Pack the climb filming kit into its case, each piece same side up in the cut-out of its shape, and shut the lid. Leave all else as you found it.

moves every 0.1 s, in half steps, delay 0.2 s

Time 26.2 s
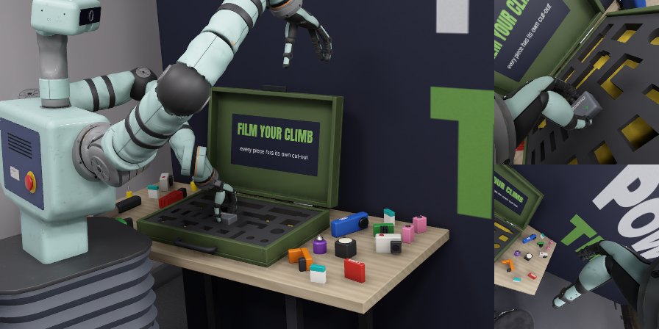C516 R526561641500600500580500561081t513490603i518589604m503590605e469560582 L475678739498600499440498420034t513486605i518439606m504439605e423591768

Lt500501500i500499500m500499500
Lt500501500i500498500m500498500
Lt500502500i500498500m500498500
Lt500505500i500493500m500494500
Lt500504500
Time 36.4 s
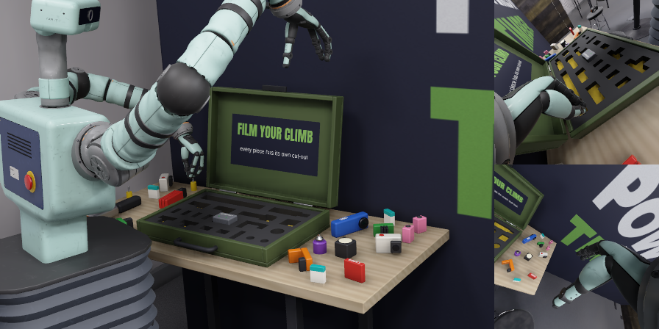C516 R526561641500600500580500561081t513490603i518589604m503590605e469560582 L452663785483598490420493559000t512465605i518458606m503459605e375594802

L511520468497500500500
L505520485t500497499i499503499
L499516496500500500500
hold
L497500500
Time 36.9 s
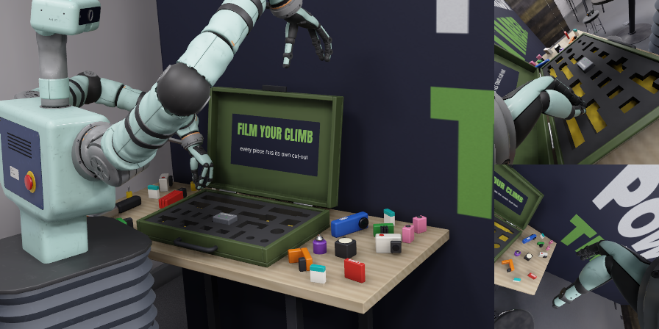C516 R526561641500600500580500561081t513490603i518589604m503590605e469560582 L457668775482598488421493560000t512465605i518458606m503459605e380597801

hold
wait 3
Li500502499
L497496503
hold
hold
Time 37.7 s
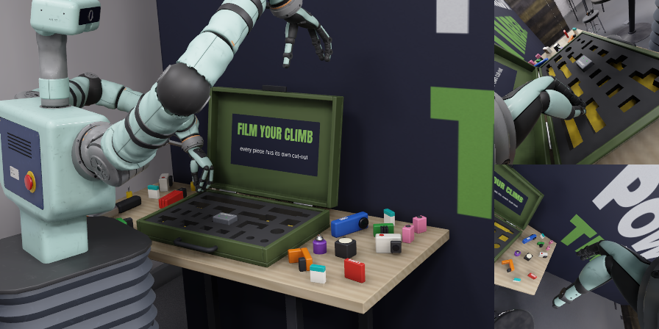C516 R526561641500600500580500561081t513490603i518589604m503590605e469560582 L457669775482598488421492560000t512466605i518459605m503459605e380598801

Lt501497498
hold
hold
hold
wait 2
L487486506500494500500e491484502
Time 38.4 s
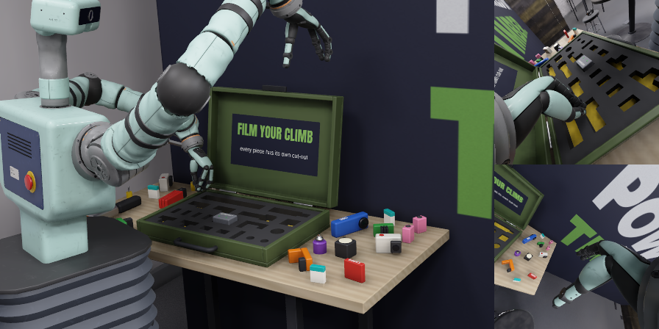C516 R526561641500600500580500561081t513490603i518589604m503590605e469560582 L457669775482598488421492560000t512467604i518460605m503459604e380598801

L475474514501486499500i501499500
L459476523500476497500
L447484534500468497500t501497499
L446492538503464497500t500507502i502489503m500490503
L449500539503464497500t500525502i502471504m499473503
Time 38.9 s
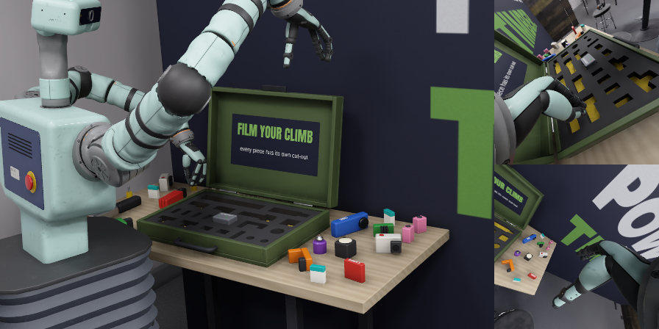C516 R526561641500600500580500561081t513490603i518589604m503590605e469560582 L449665780486598486411493545000t512467604i518460605m503459604e369591802

L451502539503464497500t500537500i502459501m500465501
L454502539501464499500t500531498i500466498m501468498
L457502539503464500500t501518498i498479497m501481498e459476494
L460502539504464499500e466476493
L463500539504464499500e468476491
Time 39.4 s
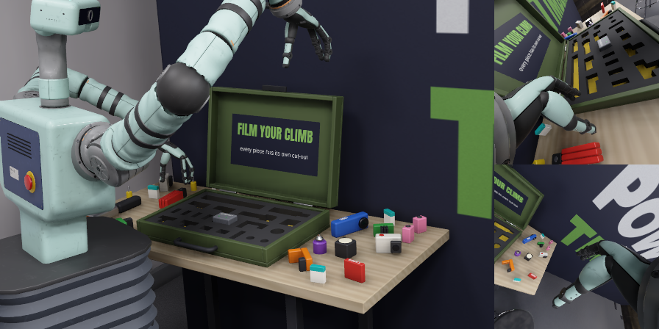C516 R526561641500600500580500561081t513490603i518589604m503590605e469560582 L436666792493599485401494511069t512503605i519422607m504420606e353585802

L463502539504464499500
L467502541504464499500t500499500i499499499
L471500540503464500500
L471502540503464500500i500499499
L474500540506464500500
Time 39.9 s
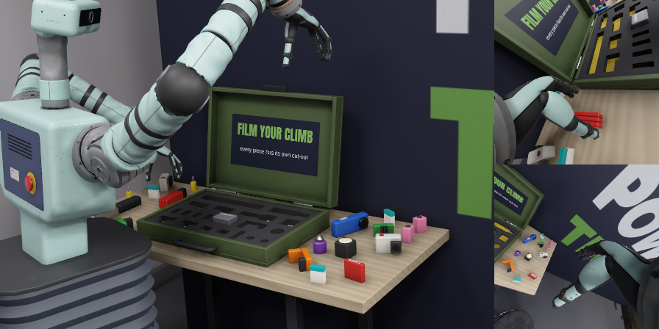C516 R526561641500600500580500561081t513490603i518589604m503590605e469560583 L427667803499599487403496476073t513504604i517419607m504417606e345581800

L477502540504464502500
L478502541503462500500
L481502542506462500500
L485500540506464500500
L488500540503464500500
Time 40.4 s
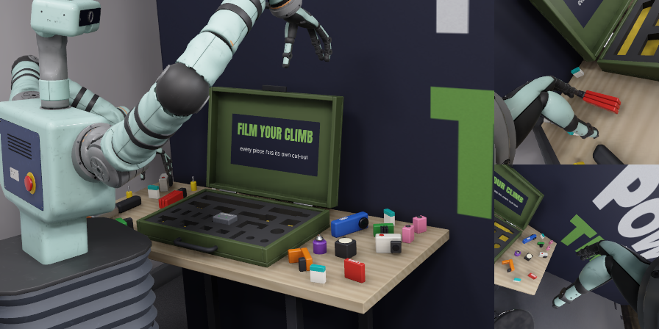C516 R526561641500600500580500561081t513490603i518589604m503590605e469560583 L422668813502599490415497447072t513504604i518420607m504417606e340582799

L489502542504464502500
L492502542504462502500
L494500541504462502500
L498500542504464502500
L499502541503464503500
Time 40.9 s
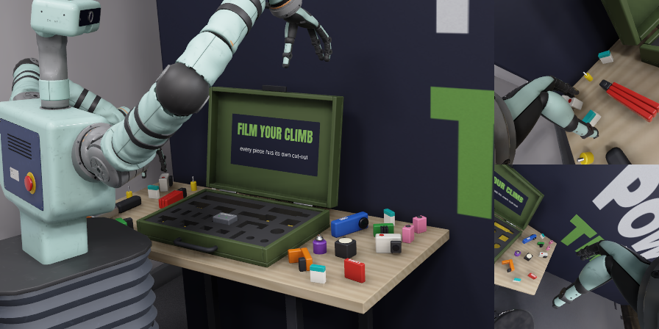C516 R526561641500600500580500561081t513490603i518589604m503590605e469560583 L419669826504600494439498420072t513504604i518420607m504417606e341584800

L501502543503464503500
L505500544504464502500e539504508
L506502543503464503500e548506508
L509504543503464503500e549508507
L511510542503466503500
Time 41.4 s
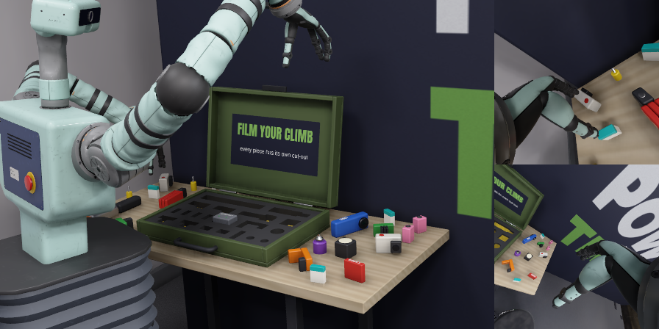C516 R526561641500600500580500561081t513490603i518589604m503590605e469560582 L420671839502600498474499403072t513504604i518420607m504417606e351587802

L512516537503468503500
L509520527503478503500
L505518514501488501500
L500510506
L497502500
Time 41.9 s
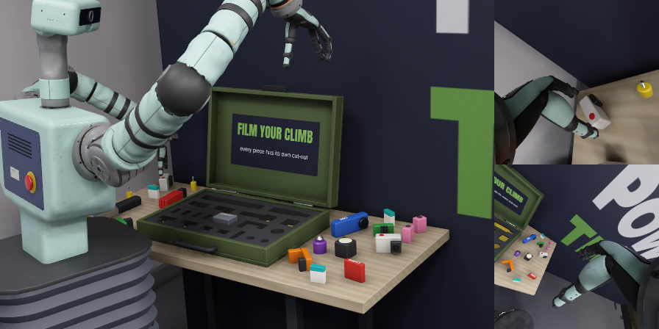C516 R526561641500600500580500561081t513490603i518589604m503590605e469560582 L423676848500600499499499400072t513504604i518420607m504417606e363591803

L497498497503500500500
hold
L499496499500500500500
hold
hold
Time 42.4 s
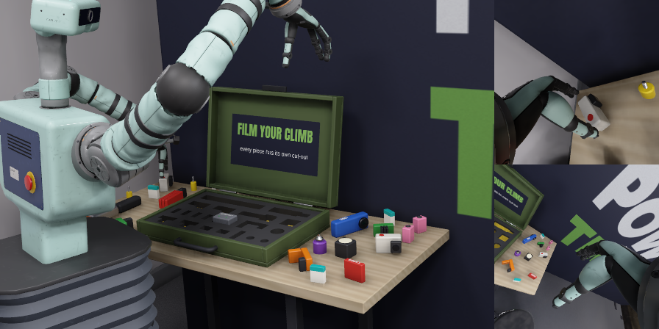C516 R526561641500600500580500561081t513490603i518589604m503590605e469560582 L423676848500600500499500400072t513504604i518420607m504417606e363592803

hold
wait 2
L500510500500502500500
L501524499500504500500t500497500i500495498m500502499
L501528499t500494500i500497498m500504499
L500524500i500497498m500505500
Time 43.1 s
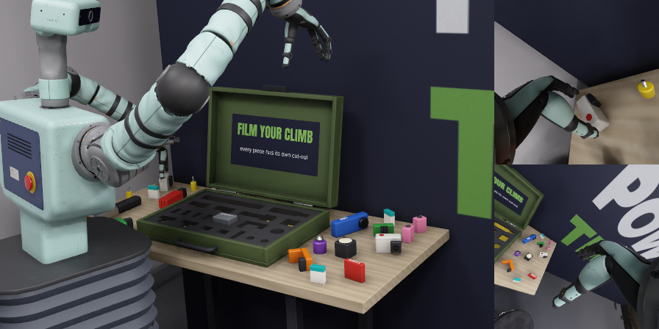C516 R526561641500600500580500561081t513490603i518589604m503590605e469560582 L423678848500600500498500400072t513504604i518420607m504417606e364592803

L499514499t500495500m500506500
Lt500499500i500497498m500505500
Li500493498m500505500
Lm500505500
Lt500498500m500500501
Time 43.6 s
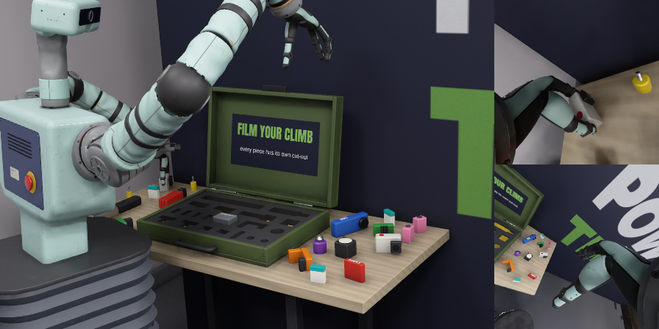C516 R526561641500600500580500561081t513490603i518589604m503590605e469560582 L423683848500600500498500400064t513499604i517419607m504425605e365596803

Lt500488500i500502500m500502500
Lt501477499i500510502m500506499
Lt501472497i500514502m500510498
Lm500511498
Lt501473496i500511501m500512498
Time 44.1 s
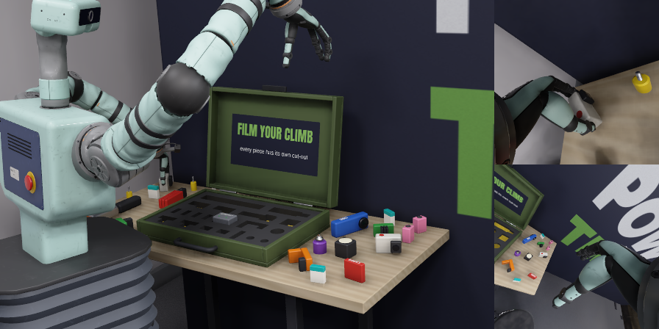C516 R526561641500600500580500561081t513490603i518589604m503590605e469560582 L423683848500600500498500400059t513495605i518421607m504426605e365596803

Lm500511499
L497492500t502472496
L497486500
L499478499
L499476499
L499476499
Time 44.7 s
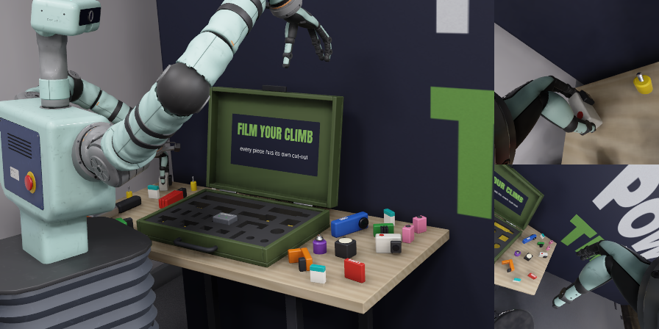C516 R526561641500600500580500561081t513490603i518589604m503590605e469560582 L423682849500600500498500400058t513496605i518423607m503427605e364595803

L499480499
hold
hold
L499496499
hold
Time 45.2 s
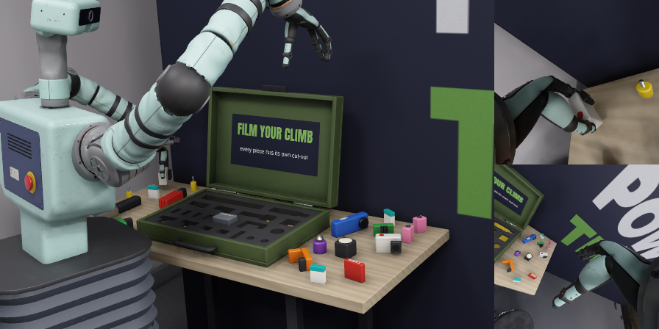C516 R526561641500600500580500561081t513490603i518589604m503590605e469560582 L423678848500600500497500400058t513496605i518423607m503427605e363593803

hold
Li499508500
hold
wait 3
L502480490500508500500
L505466482500518497500
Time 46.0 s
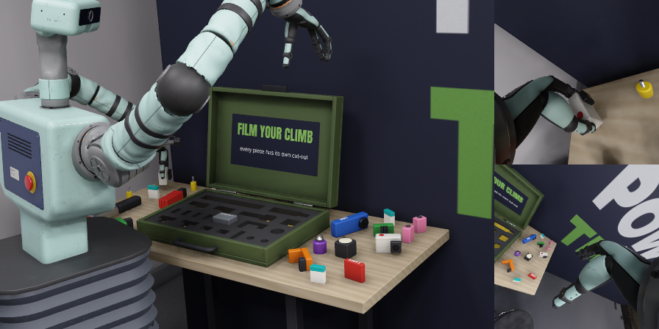C516 R526561641500600500580500561081t513490603i518589604m503590605e469560582 L423678848500600500498500400059t513496605i517423607m503427605e363593803

L510466475502528496500
L514472468500534497500
L514478465499536496500
L516484464499538496500e483484499
L515488462499538496500
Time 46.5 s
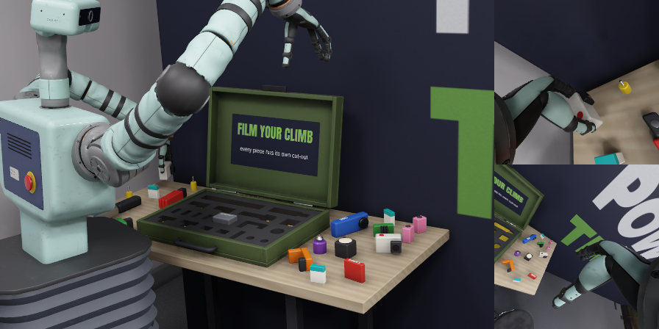C516 R526561641500600500580500561081t513490603i518589604m503590605e469560582 L427671841503600500471501404059t513496605i517423607m503427605e356589803

L515486462499538496500
L515488462499536496500
L516490461499536496500
L516490461499538496500t501471496m501509499
L516490461497538497500
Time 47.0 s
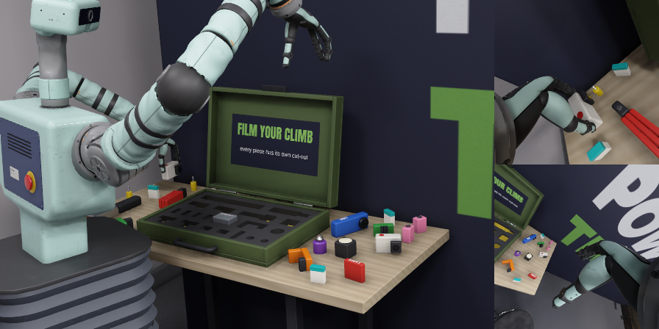C516 R526561641500600500580500561081t513490603i518589604m503590605e469560582 L432668831506600498439502421059t513496605i517423607m503427605e352586802

L518490460496536496500
L516490458496536496500
L516490458497538497500
L516490458497538497500
L516490455497538497500e520482498
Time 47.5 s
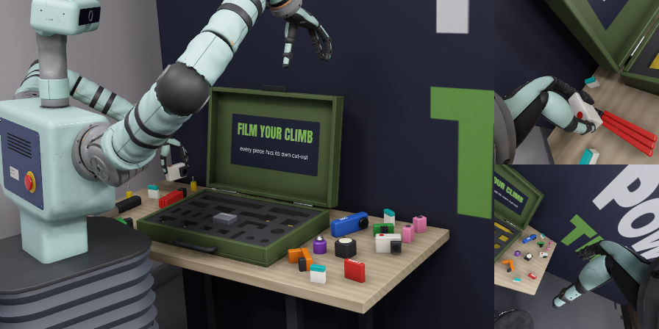C516 R526561641500600500580500561081t513490603i518589604m503590605e469560582 L436666821508600494417503445059t512496605i517423607m504427605e351585802

L518490454497538497500
L519490456496538498500
L518490454496538498500
L518488451497538497500
L516490453496538498500
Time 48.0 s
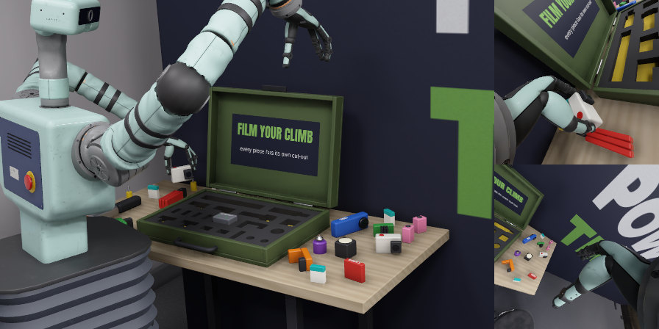C516 R526561641500600500580500561081t513490603i518589604m503590605e469560582 L442665809507599488402504478058t512496605i517423607m504427605e355581801

L518492451496538498500
L518494451494538497500
L519492450496538498500
L519492450494538500500
L521494449494536500500
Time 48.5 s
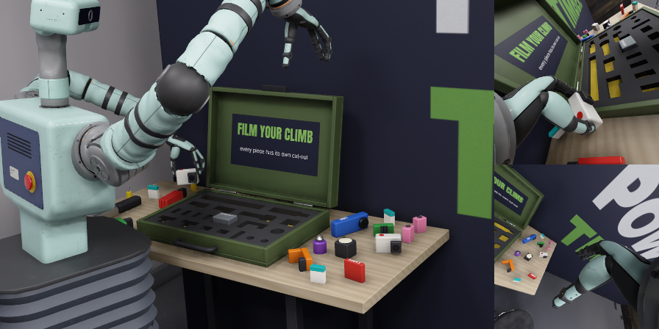C516 R526561641500600500580500561081t513490603i518589604m503590605e469560582 L448663794502598483402506518058t512496605i517423607m504427605e358591803

L521496449497536500500
L518502448497538500500
L517508450496536501500e545526497
L515516460496528501500e544522495
L511524471497520500500
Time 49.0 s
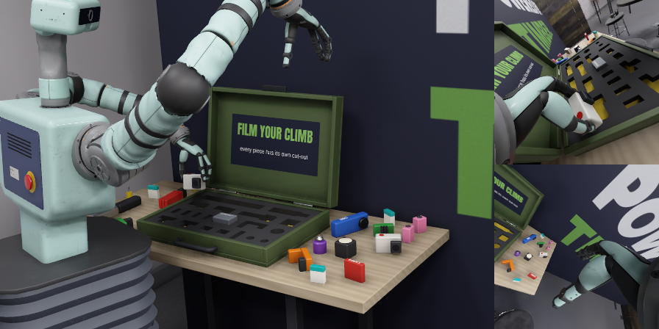C516 R526561641500600500580500561081t513490603i518589604m503590605e469560582 L454664780495598479414506551058t512496605i517423608m504427605e369598803

L505522485
L499516496
L496506498
hold
hold
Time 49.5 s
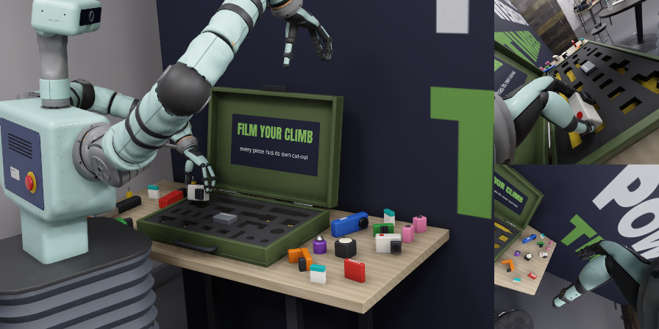C516 R526561641500600500580500561081t513490603i518589604m503590605e469560582 L456669775493597478419507559058t512496605i517423608m504427605e374602802

hold
hold
Lt502471496i500507500m500510498
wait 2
L499500501501500499500
L500504500
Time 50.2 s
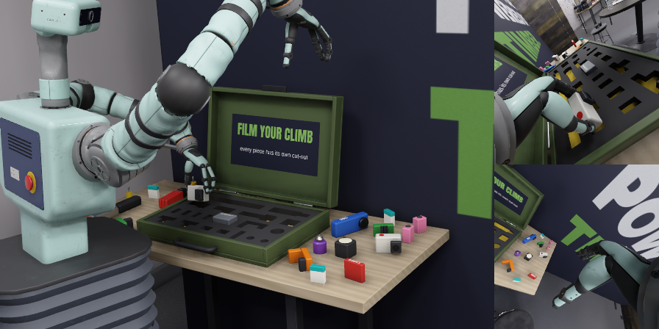C516 R526561641500600500580500561081t513490603i518589604m503590605e469560582 L456669775493597478419507558059t512496605i517422607m504427605e374602802

L500506500501500499500
L497506500
L496502501
L496498501501500501500
L499498499507500507500
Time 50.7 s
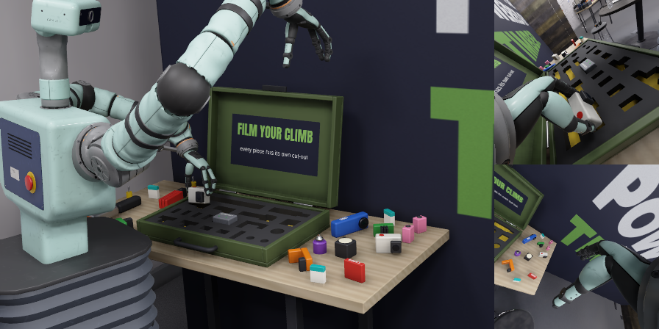C516 R526561641500600500580500561081t513490603i518589604m503590605e469560582 L456671776493598479419507559059t512496605i517422607m504427605e374604802

L503500497508502512500
L506498500505502509500
L504498502504500502500
L499500499512500492500
L490504492521500484500
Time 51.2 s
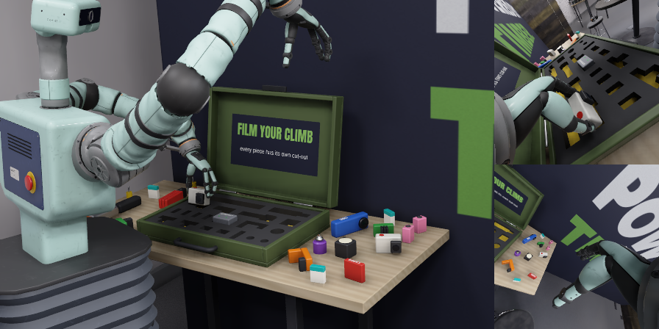C516 R526561641500600500580500561081t513490603i518589604m503590605e469560582 L457672776487598484420499559059t512496605i517422607m504427605e378602801

L489506491522500483500
L492508491518500487500e493482501
L495510494e504492499
L497510497501500499500
L497506497
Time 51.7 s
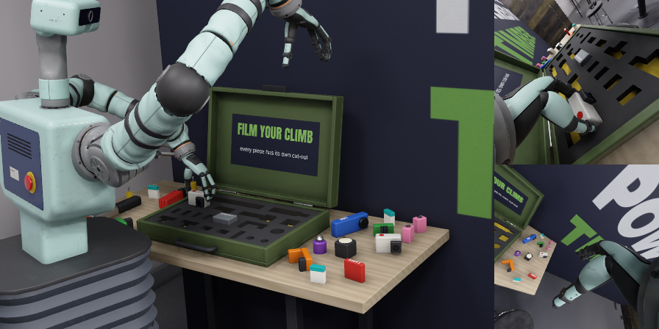C516 R526561641500600500580500561081t513490603i518589604m503590605e469560582 L456675775499600500419499559059t513496605i517422607m504427605e375598802

hold
hold
L497496500
hold
Lt501485500i500503501m500505500
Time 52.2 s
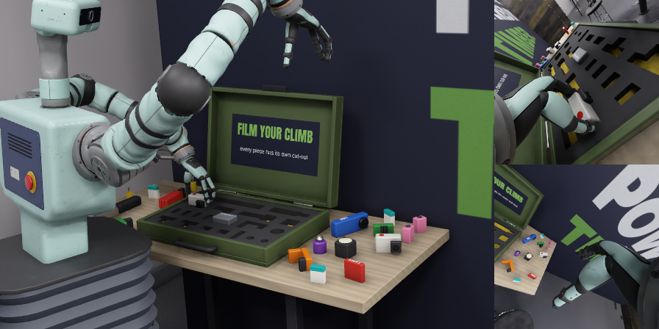C516 R526561641500600500580500561081t513490603i518589604m503590605e469560582 L456676774499600500419499559059t513496605i517422607m504427605e375598802

Lt500501500i500499500m500501500
Lm500499500
Lt500501500i500498500m500498500
L497482500t500501500m500498500
L497452500
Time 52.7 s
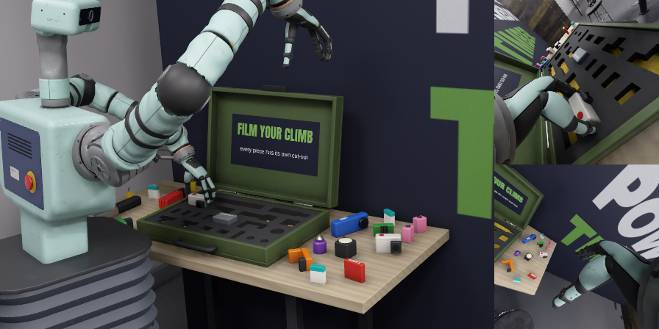C516 R526561641500600500580500561081t513490603i518589604m503590605e469560582 L456676774499600500419499559063t513499605i517421607m504425605e375598802

L490444501i500497498m500505500
L476456506i500502498m500505500
L454472512i500503498m500505500
L430482518m500505500
L411490524i500506499
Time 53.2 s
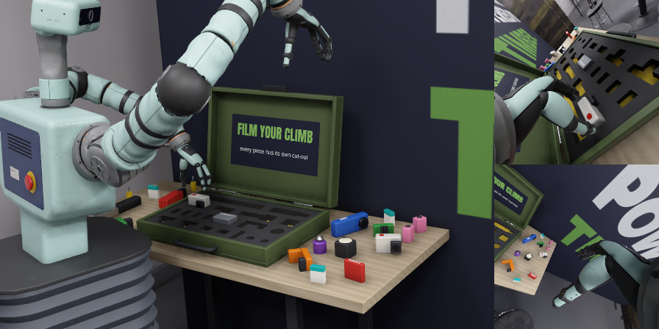C516 R526561641500600500580500561081t513490603i518589604m503590605e469560582 L450666776499600500419499559060t513499605i517425606m504429605e368592803

L401498528500502500500t500498500i500499500m500501500e408484497
L397508529t500488500i500505500m500503499e410486490
L395518527t500498500i500502500m500501500
L395522527t500496500i500504500
L397522529500502500500t500496500i500504500
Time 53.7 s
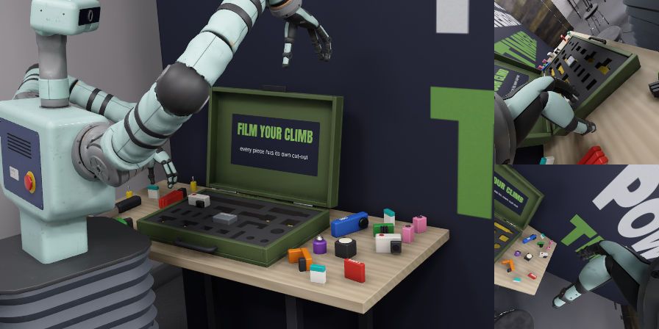C516 R526561641500600500580500561081t513490603i518589604m503590605e469560582 L424667783500600500420500560049t513493605i517429606m504434605e343588801

L401524528t500496500
L407526525t500496500
L417526521t500494499i500504499m500503499
L431528519t501484498i500511499m500506499
L451526515t500499500i501500500m500499500
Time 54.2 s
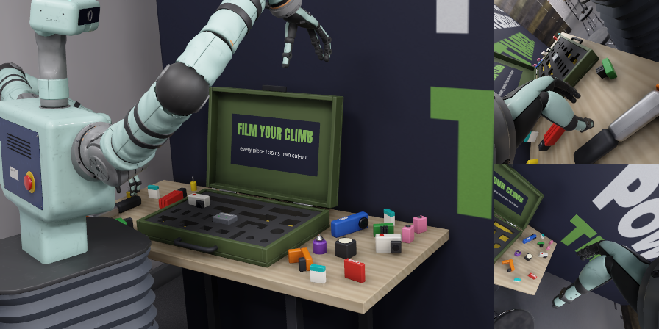C516 R526561641500600500580500561081t513490603i518589604m503590605e469560582 L398674791500600500420500560042t513489605i517434605m504434605e325585794

L469524507
L483516502500500500500m500497501
Lm500499500
L499498499
Lt500501500
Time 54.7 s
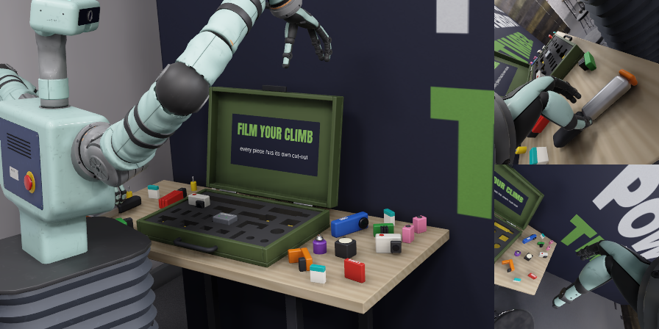C516 R526561641500600500580500561081t513490603i518589604m503590605e469560582 L390680793500600500420500560041t513487605i518434605m504433605e323586793

hold
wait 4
L500508500
L501520501500502500500t500497500i500503500m500502500
L501522501t500495500i500505500m500505500
L500518500t500495500
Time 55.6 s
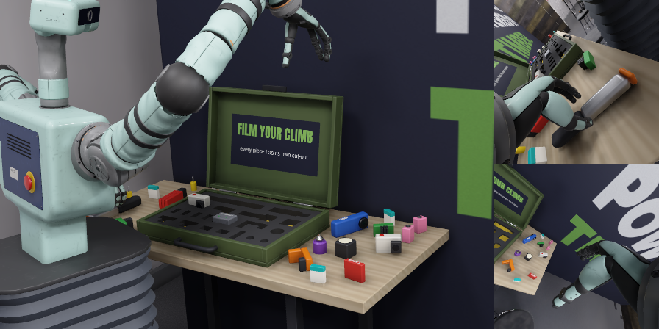C516 R526561641500600500580500561081t513490603i518589604m503590605e469560582 L390682793500600500421500561041t513487605i518434605m504434605e324588794

Lt500495500i500505500m500505500
L497500500500500500500t500496500i500505500m500505500
Lt500496500i500505500m500505500
Lt500496500i500505500m500505500
Lt500499500i500501500m499500500
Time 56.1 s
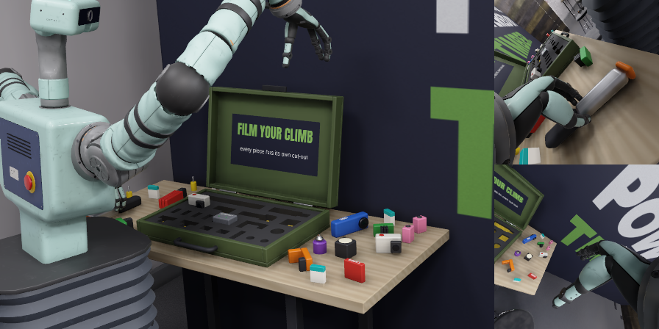C516 R526561641500600500580500561081t513490603i518589604m503590605e469560582 L390685793500600500421500561027t513481605i518442605m504441605e325589795

Lt501490498i499505498m500502499
L499498499t501481495i499511497m500505498
Lt502475491i499515495m501508497
hold
L499496499t502476492i499517495m500509497
L499494499
L499484499
